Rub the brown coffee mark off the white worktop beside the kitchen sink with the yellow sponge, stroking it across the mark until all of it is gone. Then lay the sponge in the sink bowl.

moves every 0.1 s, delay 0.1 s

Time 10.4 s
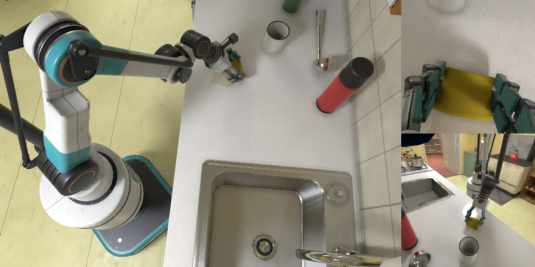C571 R537746397559579515524500403072e440617331

R487499484
R469499483
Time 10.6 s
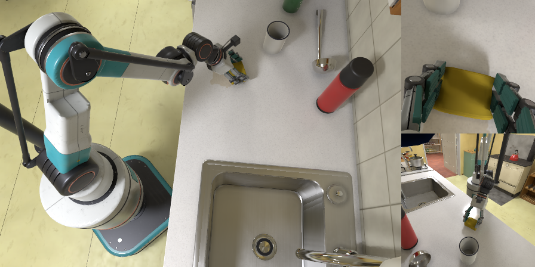C571 R534746394559579515525500403072e439616329

R456499485
R449499486
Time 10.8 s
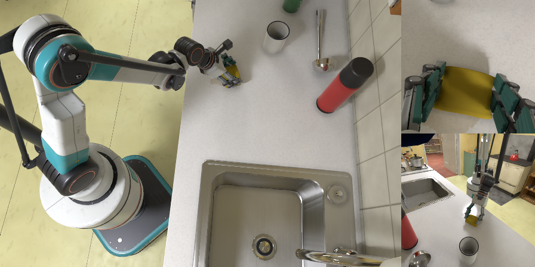C571 R525745391560579515524500403072e434614327

R451499486
R462500489
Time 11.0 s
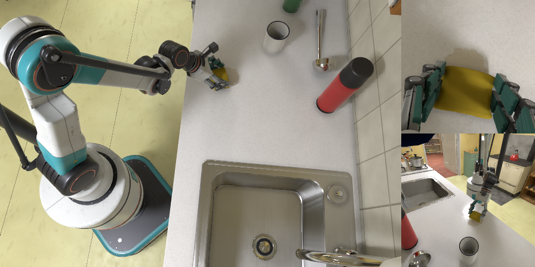C571 R514745389560579515524500403072e429612324

R475500492
R487500496
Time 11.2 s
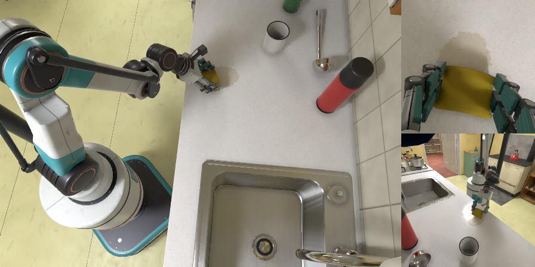C571 R508745387560579515524500403072e426611322

hold
hold
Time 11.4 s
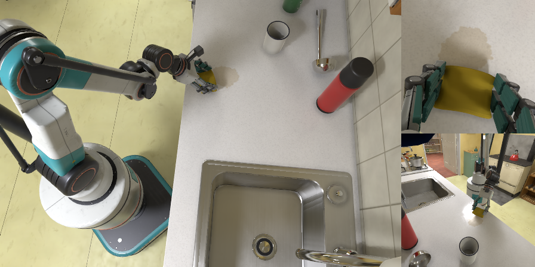C571 R507745387560579515524500403072e426611322

hold
R501489494
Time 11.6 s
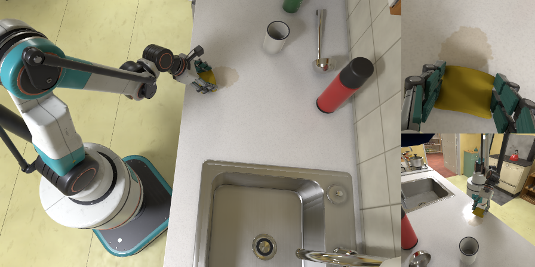C571 R508745387560579515524500403072e426611322

R504478489
R512472484500502500500
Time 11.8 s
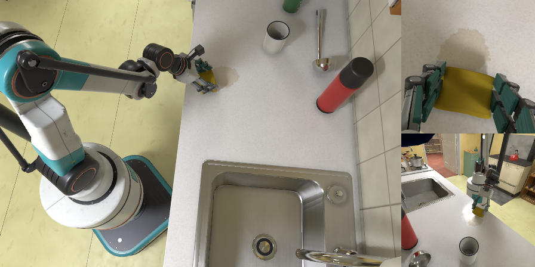C571 R508741385559579515524500403072e422609317

R522472480501505500500
R525482469501508501500
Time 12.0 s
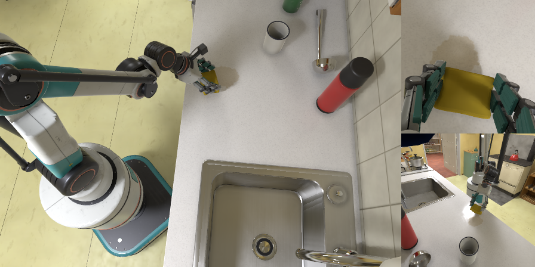C571 R513735381559579513521500402072e419608311

R523492456500510501500
R521496450500511501500
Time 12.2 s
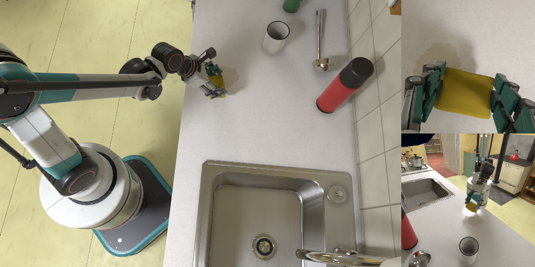C571 R518733371559580509514501401072e418607308

R520497449500511501500
R519498449500511501500
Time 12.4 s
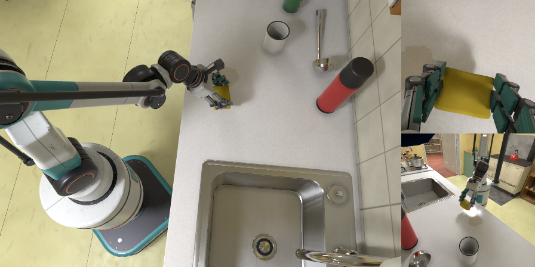C571 R523733360558581504506501400072e417607306

R518499448500512501500
R516499448500512501500
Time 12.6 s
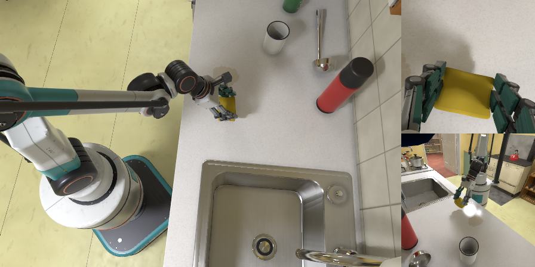C571 R527733349557582500497502400072e416607304

R515499448500511501500
R514499447499511501500
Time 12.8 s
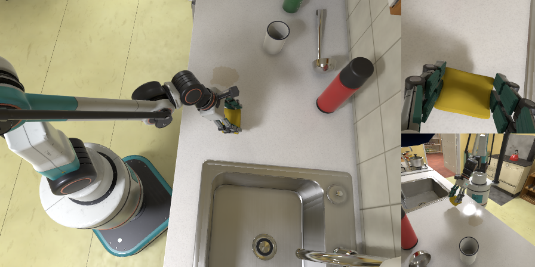C571 R530733338556583496489503401072e416607303

R512498446499512502500
R510498447499512502500
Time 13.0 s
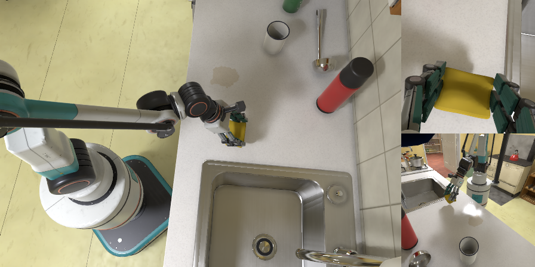C571 R533733326554584491480502402072e416607302

R509499447499512501500
R509499446500512501500
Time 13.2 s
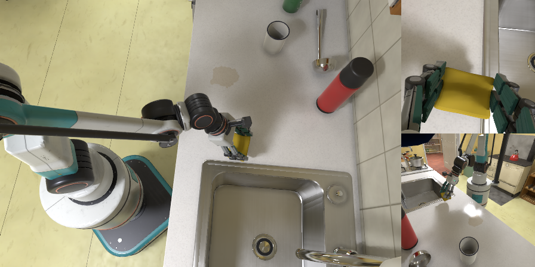C571 R535733314552584486472502404072e417607301

R510498446500512501500
R512498447499512501500
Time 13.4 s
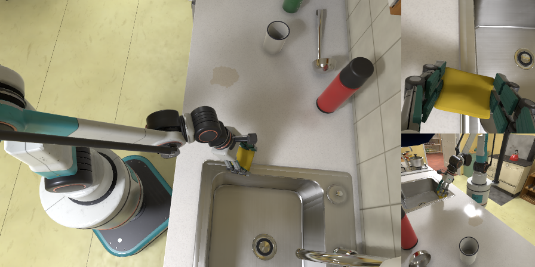C571 R537732302550585482463502407072e418607300

R514500449499512502500
R516505450499512502500
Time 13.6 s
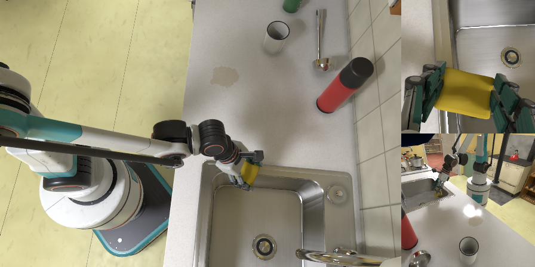C571 R540732291547586478455502411072e421607299

R517511452499513502500
R517521457499510501500
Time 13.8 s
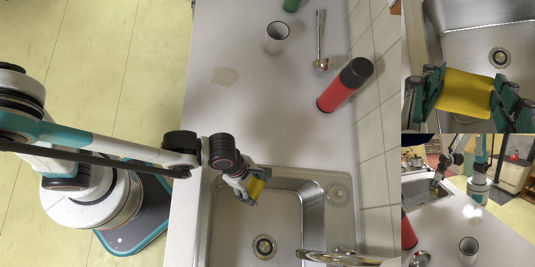C571 R544735280543586474447501415072e428608298

R516531464499506501500
R514540474
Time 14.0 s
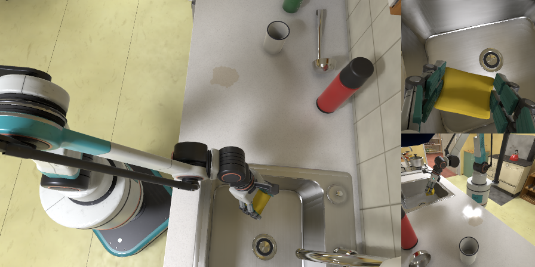C571 R548742271541587472443500418072e438611296

R512546482500501500500
R511548487
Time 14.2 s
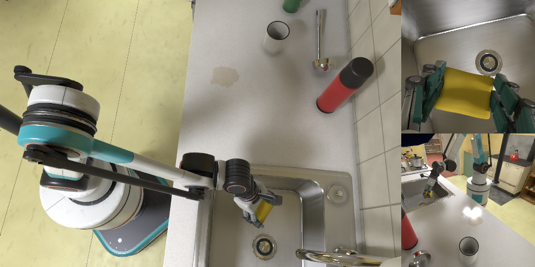C571 R551753267541587471442500418072e450616293

R510548489
R509548491
